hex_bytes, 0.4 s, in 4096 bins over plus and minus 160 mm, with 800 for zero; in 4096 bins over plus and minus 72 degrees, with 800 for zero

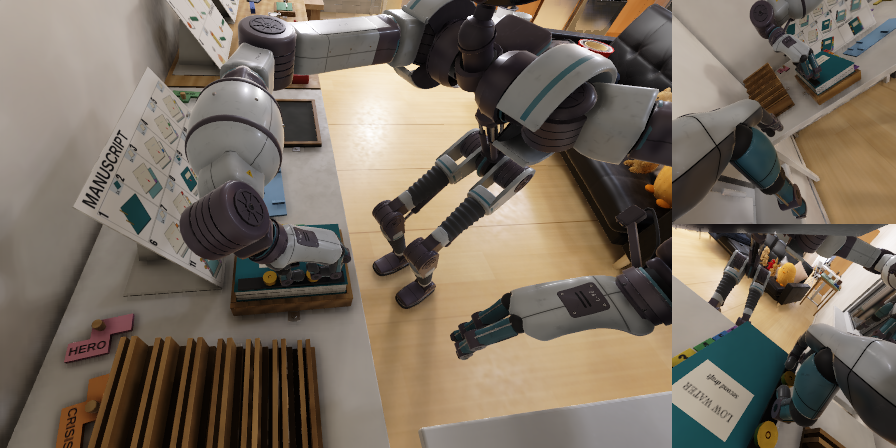R 1 533 306, 4 100 -1, 96 -4 27, 17, tips 24 32 133, 26 85 135, 9 53 89. L 298 458 174, 0 100 0, 99 0 12, 119, tips 22 14 152, 30 -130 154, 6 -130 154. Base. Camera 614, 6 77 64, 100 -8 0

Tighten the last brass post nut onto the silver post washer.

81880E7F47FD83331CDBA8008008008008008007F380480E800800800800800800000800800800800800800800800800800800800
